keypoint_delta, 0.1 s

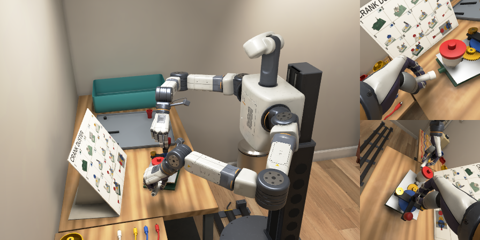R -86 802 1336, -1 100 0, -15 0 -99, 0, tips 16 43 124, 24 53 125, 6 51 126, -10 41 61, -21 40 55. L -108 845 1097, 5 97 23, 98 0 -19, 15, tips 16 -30 124, 24 -61 125, 7 -59 125, -10 -43 56, -22 -42 51. Base. Camera 926, -1 45 89, 100 2 0

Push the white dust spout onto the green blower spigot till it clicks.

R500500500t500504499i500499500m500498499r500500500l500500500 L489527485490489538518489532t501485495i499505499m499509496r500501499l500500500 B500500500
